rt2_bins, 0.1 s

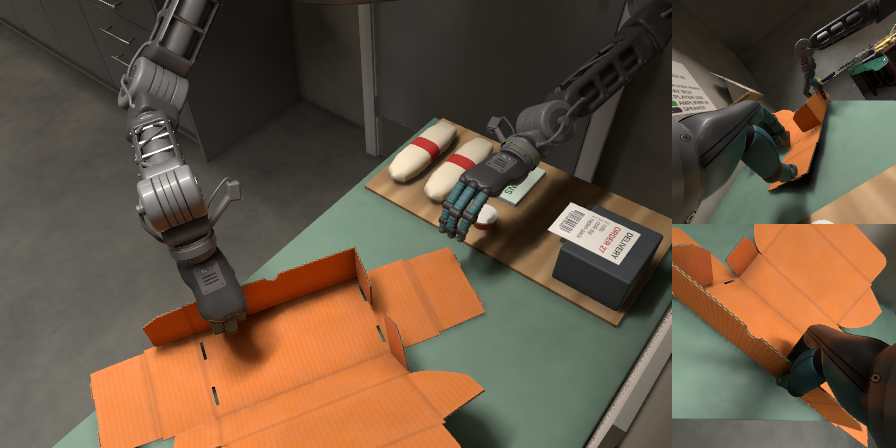R 613 -277 876, -25 -11 -96, 87 41 -28, 0, tips 14 40 123, 17 53 125, 3 52 125, -12 50 122. L 504 85 901, 39 -46 -80, -52 60 -60, 40, tips 15 -20 124, 21 -74 126, 4 -74 125, -13 -75 122. Base. Camera 1120 -81 1608, -67 -3 -74, 5 100 -8

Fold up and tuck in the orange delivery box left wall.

0 128 128 128 128 128 128 255 128 128 128 128 128 128 128 128 128 128 128 128 127 128 125 128 128 128 149 128 128 128 128 128 128 128 128 128 128 128 128 128 128 128
